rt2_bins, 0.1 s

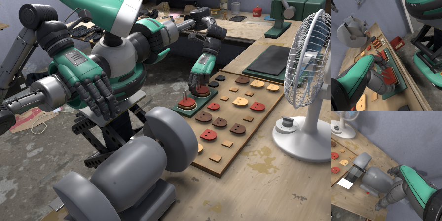R 421 -347 290, -1 0 -100, 100 0 -1, 96, tips 15 -12 123, 21 106 124, 4 106 125, -13 107 122, -28 104 102. L 365 157 51, -1 -2 -100, 0 100 -2, 54, tips 15 -12 124, 24 -80 126, 6 -81 126, -10 -43 56, -22 -42 51. Base. Camera 919 -663 637, -56 61 -57, 78 62 -11

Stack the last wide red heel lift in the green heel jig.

0 128 128 128 128 128 128 0 128 128 128 128 128 128 128 128 128 128 128 128 128 128 128 131 130 132 128 128 128 84 128 133 128 128 123 128 128 123 128 128 128 131 128 129 130 128 128 128
